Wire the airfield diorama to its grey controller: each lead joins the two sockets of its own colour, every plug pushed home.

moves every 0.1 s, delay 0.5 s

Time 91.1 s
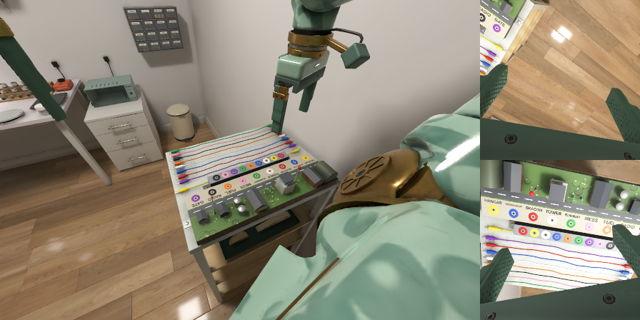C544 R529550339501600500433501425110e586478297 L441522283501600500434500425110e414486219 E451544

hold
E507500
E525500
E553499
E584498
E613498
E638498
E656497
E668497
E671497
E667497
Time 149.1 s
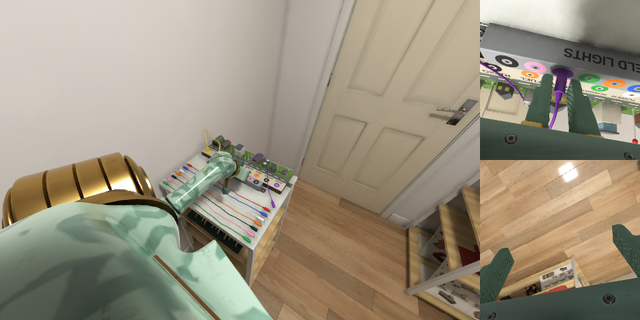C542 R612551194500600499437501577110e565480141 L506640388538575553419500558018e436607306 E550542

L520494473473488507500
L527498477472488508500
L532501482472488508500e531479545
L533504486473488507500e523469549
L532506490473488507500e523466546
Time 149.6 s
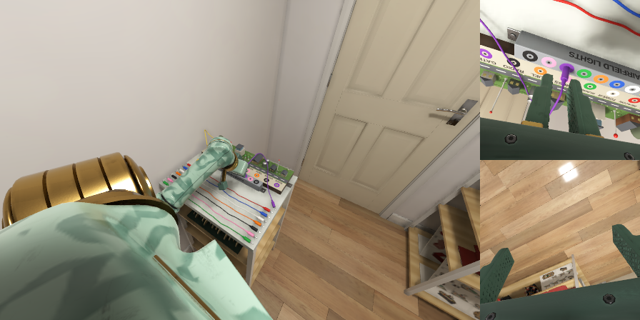C542 R612551194500600499437501577110e565480141 L502627374529588538413508548018e435607307 E550542

L532508492472488507500e533472535
L532511494472487507500e543480522
L530516495473487506500
L525520496475488506500
L519523497476489505500
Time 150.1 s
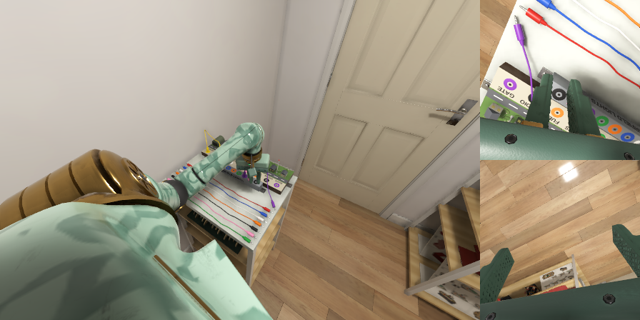C542 R612551194500600499437501577110e565480141 L517627364513599497404513523018e451599327 E550542

L512523498480491504500
L507521498486493503500
L503515498492496502500
hold
hold
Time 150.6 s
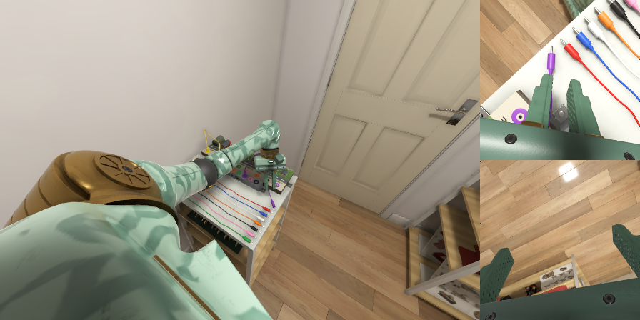C542 R612551194500600499437501577110e565480141 L531635362506588453400506497018e472589338 E550542

hold
L500506494497497500500
L502512488494495499500
L502514485495496499500
L502511486
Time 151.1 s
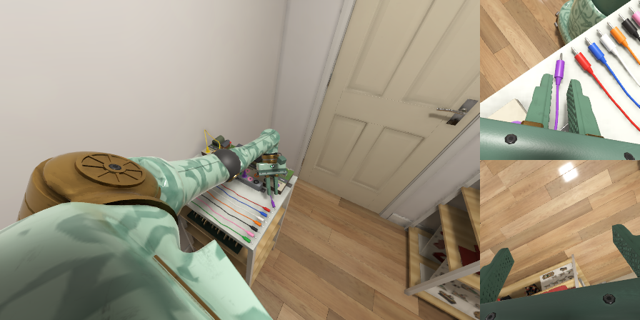C542 R612551194500600499437501577110e564480141 L534643361508578438401500488018e489581338 E550542

L501509490
L501507494
L501506498
L500505499
hold
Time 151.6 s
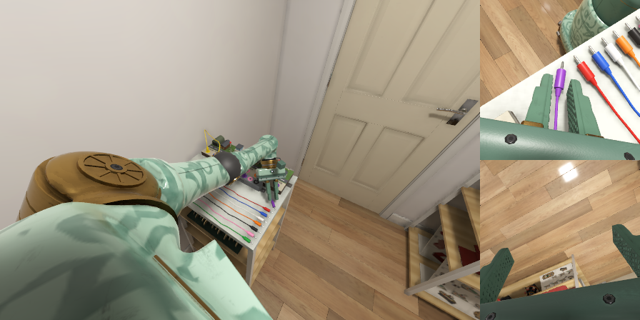C542 R612551194500600499437501577110e565480141 L535647356512574434401500483018e489582337 E550542

hold
L500500500500500500482
hold
hold
hold
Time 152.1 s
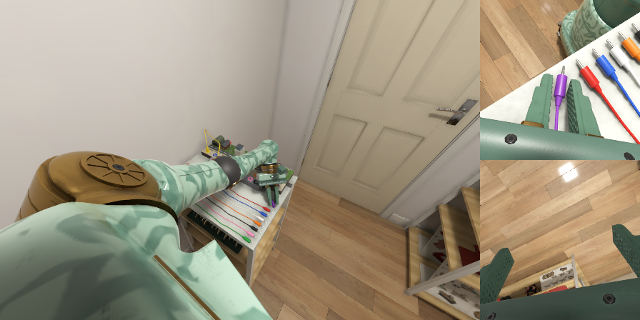C542 R612551194500600499437501577110e565480141 L535651354512574434401500483018e489585335 E550542

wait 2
L501484503501501498500
L504468506504503495500
L510454510509506489500
L517448512513509483500
L527446516517510480500
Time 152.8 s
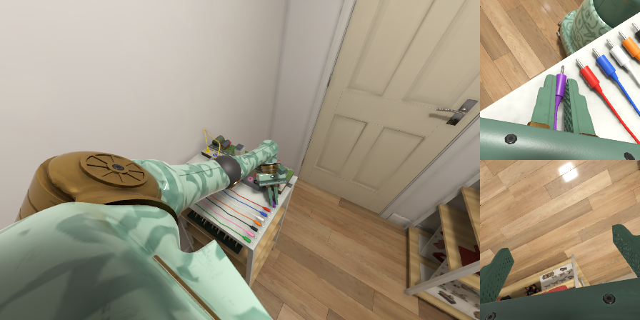C542 R612551194500600499437501577110e565480141 L535651354512574434401500483011e489584335 E550542

L535450520518510480500e509493502
L541453525520509480500e522490500
L542456530522509481500
L535457538524508483500
L525456545525507485500
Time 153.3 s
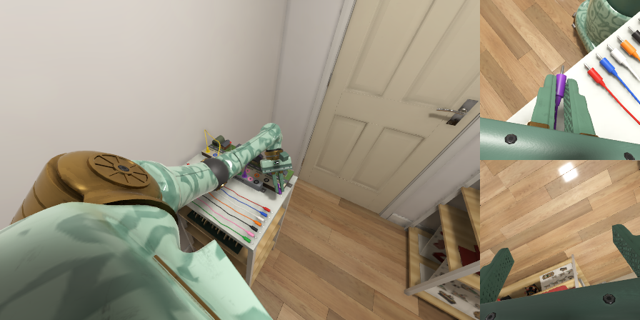C542 R612551194500600499437501577110e565480141 L540631359520581444402520494011e481587337 E550542

L509456551526506487500
L494458554528506490500
L477467551529507492500
L466481541529507495500
L469511513528508498500
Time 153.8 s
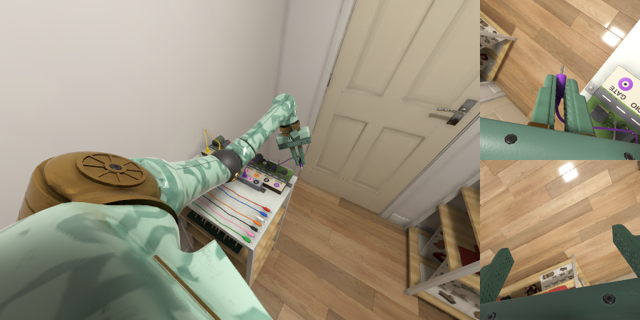C542 R612551194500600499437501577110e565480141 L559608374540587471415547522010e489581338 E550542

L478537483527508500500e457555472
L486551465527509501500e456559460
L488552463526510502500e457549457
L488552466523510503500
L488553471519509503500
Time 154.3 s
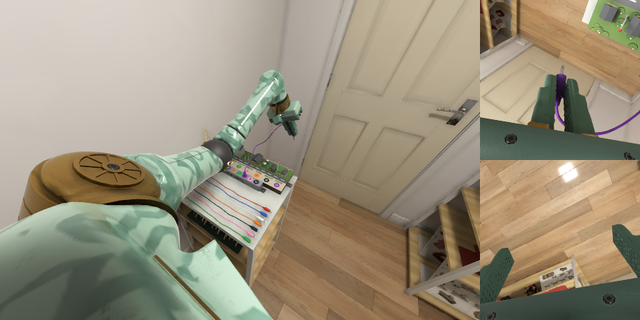C542 R612551194500600499437501577110e565480141 L551592398552585509426540555011e483576343 E550542

L490550478512506502500
L492544485
L495534491
L497525495
L499514498
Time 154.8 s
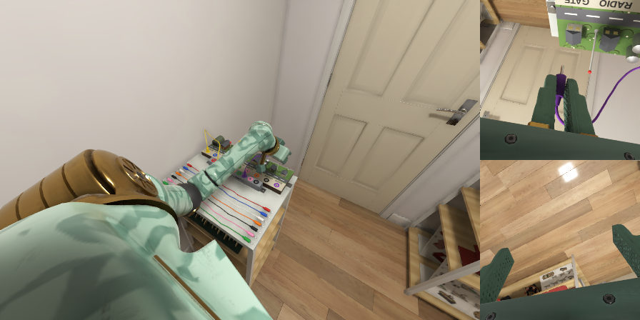C542 R612551194500600499437501577110e565480141 L544618382553576538436507577010e461601326 E550542

L499505499
hold
hold
hold
hold
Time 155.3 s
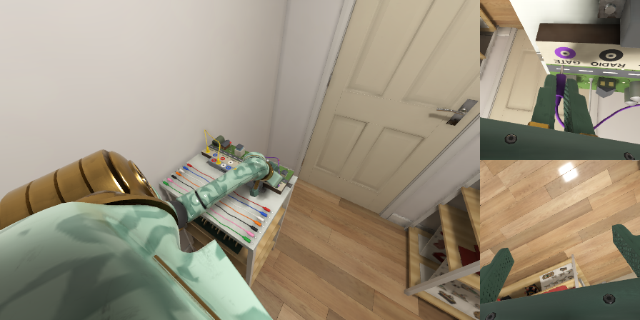C542 R612551194500600499437501577110e565480141 L541637377554573541439500579010e451607315 E550542

L500499501
hold
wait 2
L500501499499500501500
L500503499499500503500
L500505499
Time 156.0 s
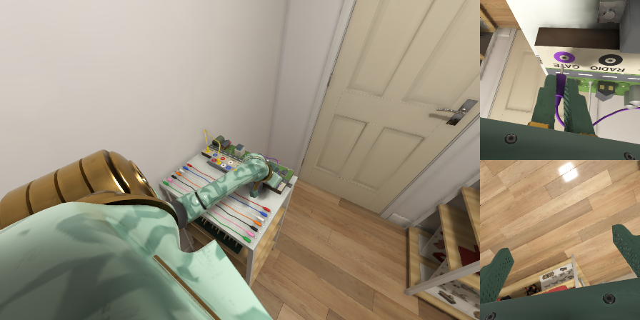C542 R612551194500600499437501577110e565480141 L541637377554574541439500579010e451608315 E550542

L499506499
L499507499
L499506500
L500504500
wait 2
L500501500499500500500
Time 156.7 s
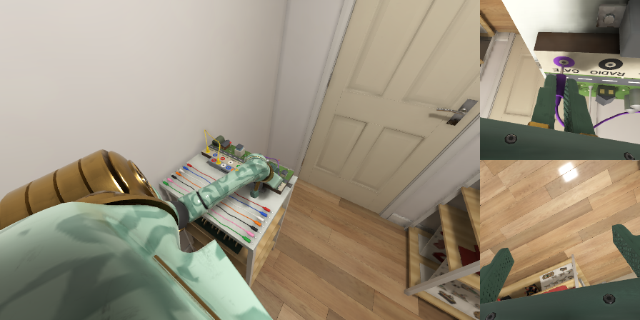C542 R612551194500600499437501577110e565480141 L541639377552575540439499579010e452608315 E550542

hold
hold
L500504500
L500509500
L500513499
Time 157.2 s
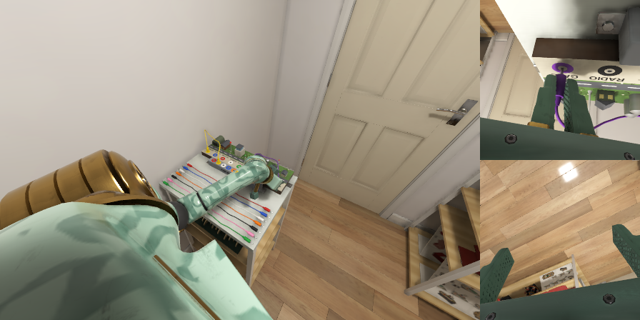C542 R612551194500600499437501577110e565480141 L541641377552575541439499579011e452608314 E550542

L499516499
L499515499
L499510499
L500504499
L500498500498500503510
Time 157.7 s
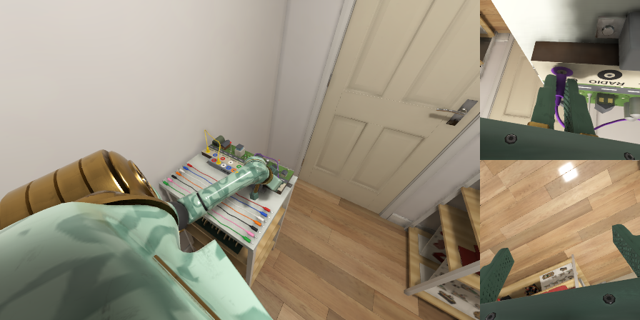C542 R612551194500600499437501577110e565480141 L541642377552575540439500579011e452608315 E550542

L500496500499500502507
hold
hold
L500499500
hold
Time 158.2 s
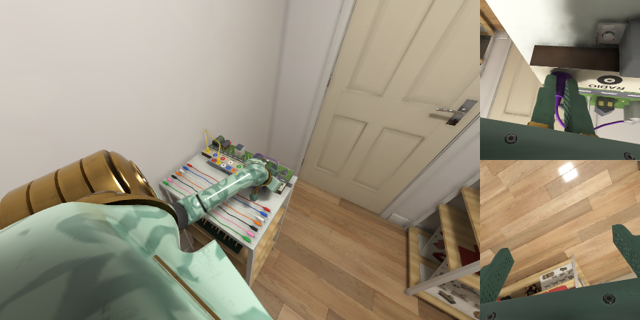C542 R612551194500600499437501577110e565480141 L541643377552575541439500579016e452608314 E550542

hold
hold
L500500500
hold
hold
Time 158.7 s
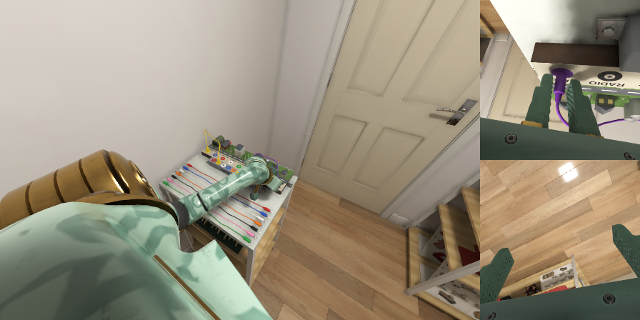C542 R612551194500600499437501577110e565480141 L541642377552575541439499579018e452608314 E550542

hold
L491488493
L482474486
L473461480
L466455478499501501500
L461455480497506509500
L458460486494512518500
L452471498493515523500e477462541
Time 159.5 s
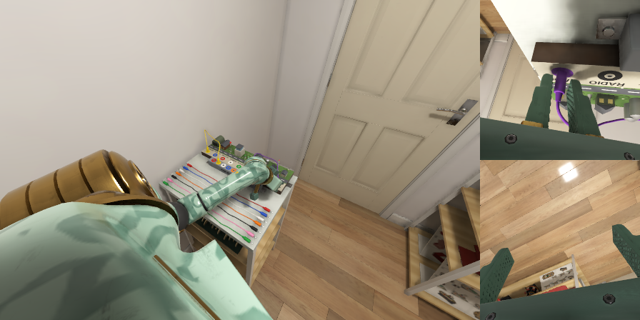C542 R612551194500600499437501577110e565480141 L540641376552576540439499579018e451608314 E550542

L447481508492517525500e476456539
L445492517492518525500e477455534
L445499523493518525500e481459527
L446506527495518524500e488467520
L448508529496519524500e493474515
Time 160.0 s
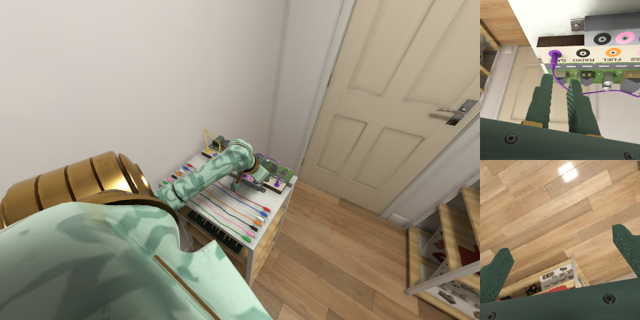C542 R612551194500600499437501577110e565480141 L522620366545582534446495584018e436601319 E550542

L449511529497519524500e498481512
L450513530499519524500e502489509
L451516530500519524500e504497505
L452517531501519525500e505503501
L454519530503519525500
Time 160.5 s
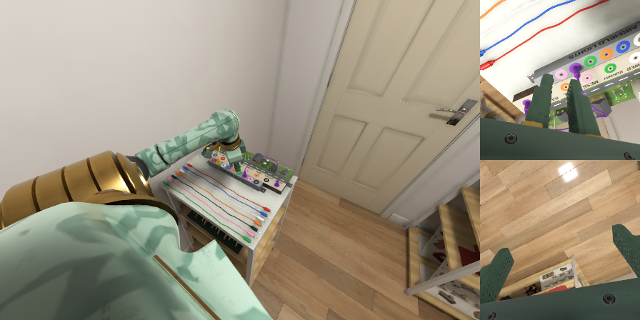C542 R612551194500600499437501577110e565480141 L495617375513598515478488597018e426581334 E550542

L456521529504518524500
L457525529505518524500
L460527528506518525500
L465529524506516524500
L472529520506514521500
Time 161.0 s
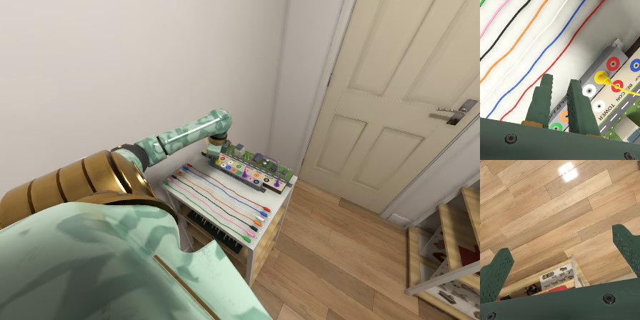C542 R612551194500600499437501577110e565480141 L470624391476596515517489598018e427576338 E550542

L481526515505511515500
L489520509504507509500
L496511504502504504500
L499504501
hold
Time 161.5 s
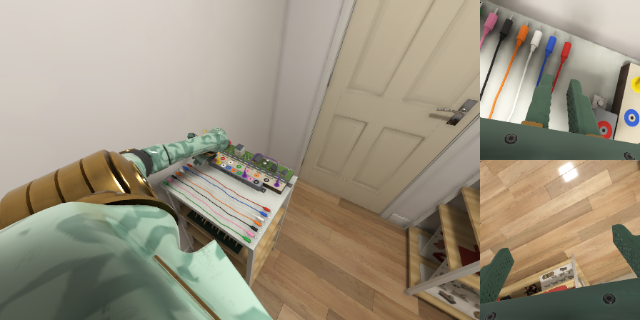C542 R612551194500600499437501577110e565480141 L449637405445577534549496587018e429580337 E550542

hold
hold
hold
L500501499
hold
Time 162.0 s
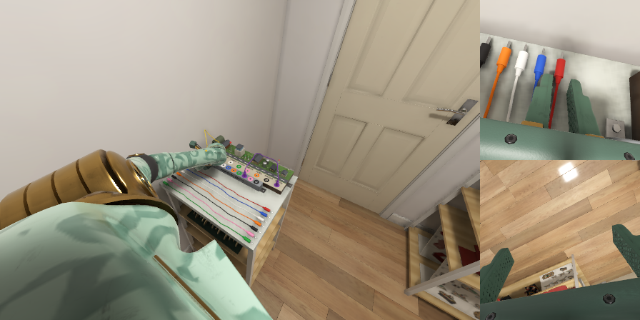C542 R612551194500600499437501577110e565480141 L443646410438566543558501581018e432583336 E550542

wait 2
L495502505
L490504509
L487505510
L487505509
L490506507
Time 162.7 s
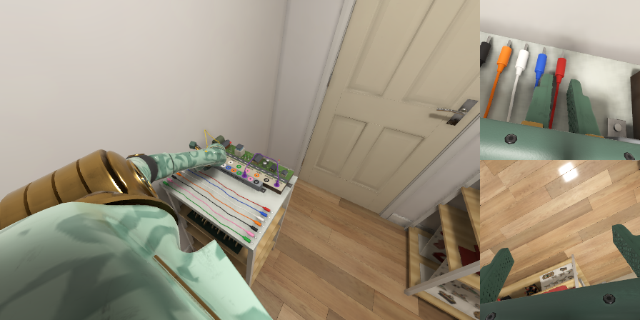C542 R612551194500600499437501577110e565480141 L443646410439566544558501581018e432583336 E550542

L494507504
L498506501
L500505500
hold
hold
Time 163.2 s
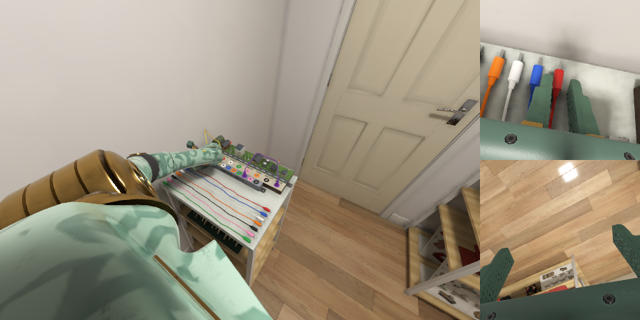C542 R612551194500600499437501577110e565480141 L438648413438566544558501581018e433582337 E550542

hold
L500501500500499500482
hold
hold
hold
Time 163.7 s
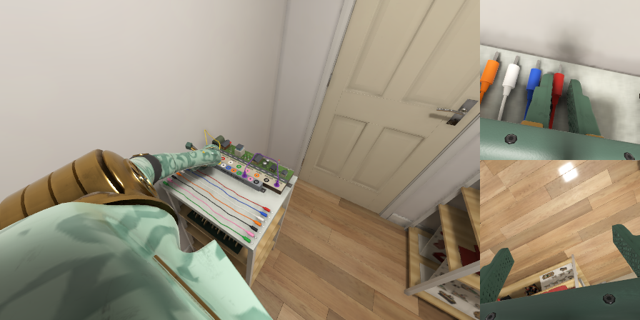C542 R612551194500600499437501577110e565480141 L437651415438565544558500581018e434583337 E550542

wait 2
L501488498499498498500
L502476498499495495500
L503469498499488489500
L504470497499482484500
L506470498499479482500
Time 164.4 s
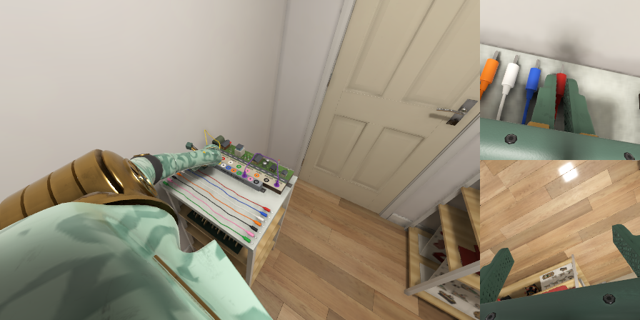C542 R612551194500600499437501577110e565480141 L437651415438565544558500582010e435583337 E550542

L507470499500478482500
L508471499501477481500
L509471498501477481500
L510472499502478482500
L512472499504479482500
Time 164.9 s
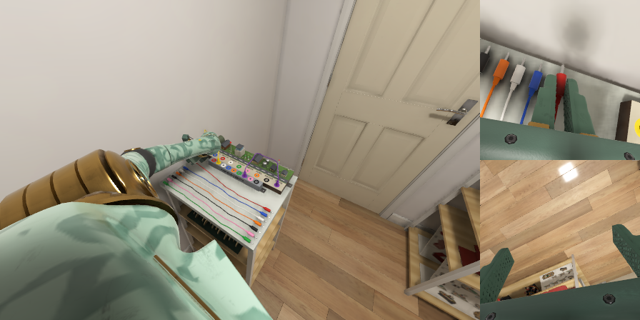C542 R612551194500600499437501577110e565480141 L438640414442575534544494589010e430579338 E550542

L514473500506479482500
L516474500506479481500
L518476501507480480500
L520477501509481480500
L522479502510482480500
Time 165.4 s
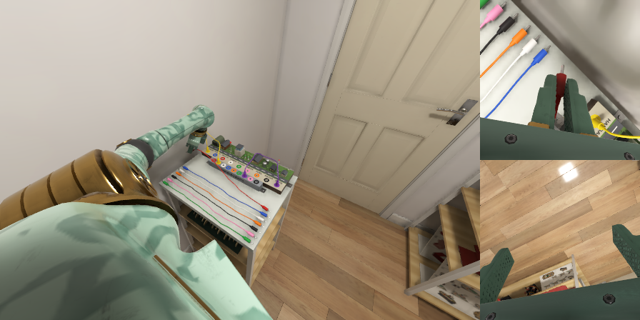C542 R612551194500600499437501577110e565480141 L443625413461591515503485599010e430574341 E550542

L525484502510483479500
L527496503510484479500e500523486
L526509503511485478500
L521520502512486478500
L515526502512487477500
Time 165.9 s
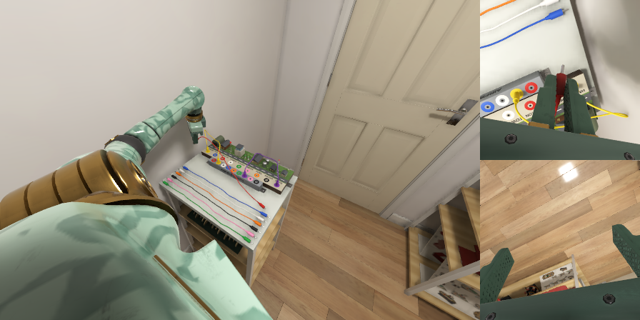C542 R612551194500600499437501577110e565480141 L452612413489598517461480590010e425570340 E550542

L510530501512488477500
L507531501511489478500
L504534500508493485500
L503536500504497493500e515520482
L502532501
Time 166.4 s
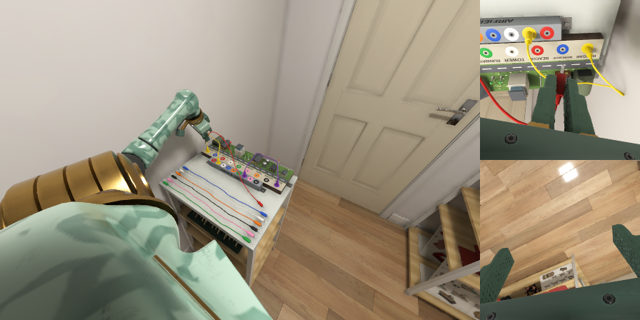C542 R612551194500600499437501577110e565480141 L464612414519591536431486571010e424583332 E550542

L502523501
L501512500
L500504499
hold
hold
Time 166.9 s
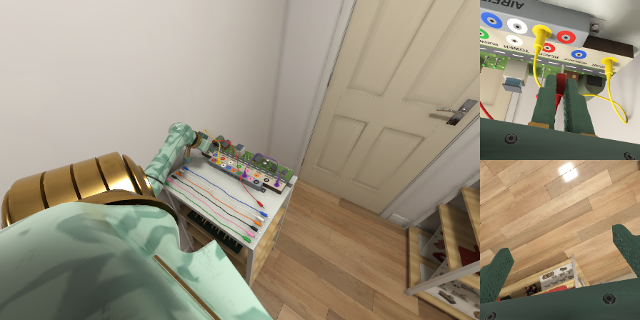C542 R612551194500600499437501577110e565480141 L467628415538576553419500558010e430600316 E550542

hold
hold
L500499500
L500498500
hold
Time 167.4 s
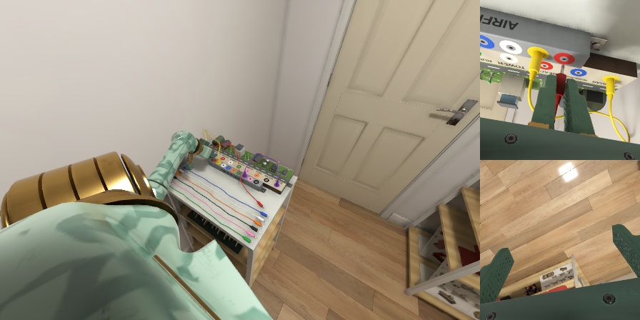C542 R612551194500600499437501577110e565480141 L468635415538576553419500558010e432601315 E550542

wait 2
L499503500
L499507500
L500509499
L500509499
L500506499
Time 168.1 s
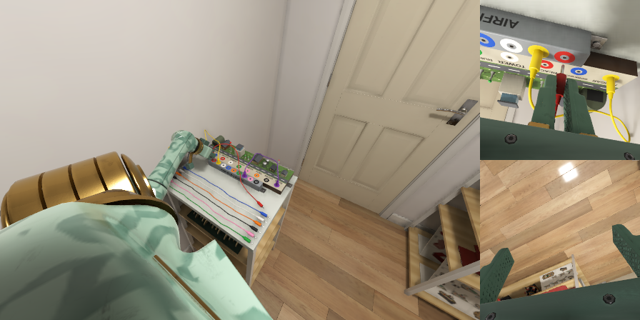C542 R612551194500600499437501577110e565480141 L468635415538576553419500558010e432601315 E550542

hold
hold
hold
hold
L500506500
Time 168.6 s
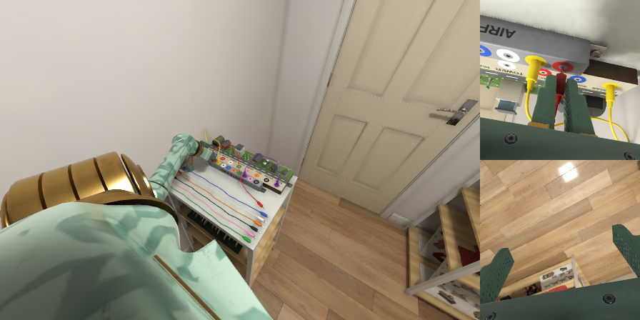C542 R612551194500600499437501577110e565480141 L468638415538575554419500558010e433602315 E550542

L499510499
L499514499
L499517499
L499517499
L499513499
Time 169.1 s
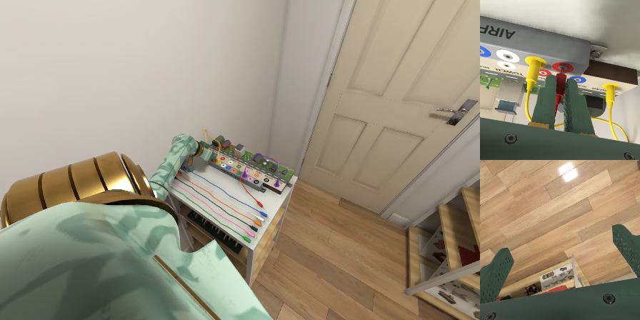C542 R612551194500600499437501577110e565480141 L468638416538575554419500558010e433602315 E550542

L500505499
L500499499497500501510
L500498499498500501508
L500496500
hold
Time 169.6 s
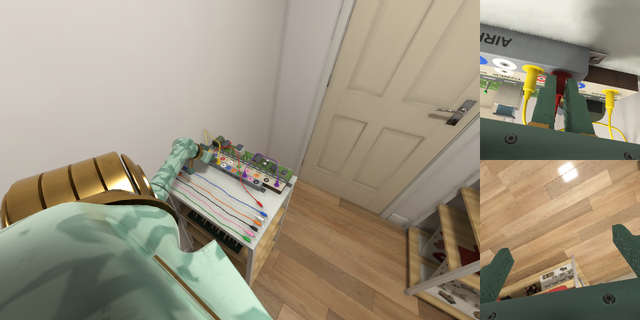C542 R612552194500600499437500577110e565480142 L467641416539574555418499558010e433603315 E550542

L500499500
hold
hold
L500499500
hold
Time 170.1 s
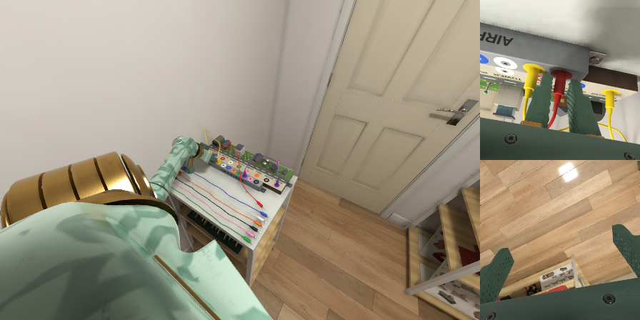C542 R612551194500600499437501577110e565480141 L468640415538575554418500558018e433602314 E550542

hold
hold
L494488492
L489476482499499500500
L488469473495494502500e483499486
L492469468489489503500e487498491
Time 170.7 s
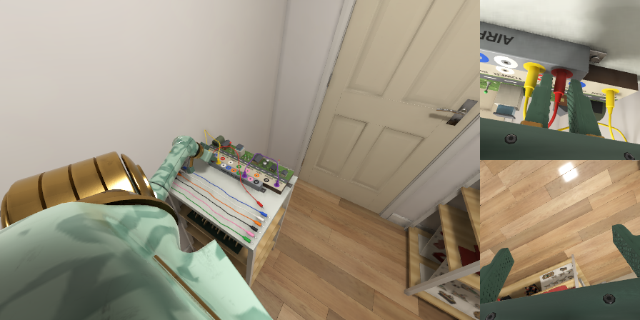C542 R612551194500600499437501577110e565480141 L468640415538575554418500558018e433602315 E550542

L504476466484484504500
L516486465481480505500
L525494467480478504500
L529499469480477503500
L533502471479477502500
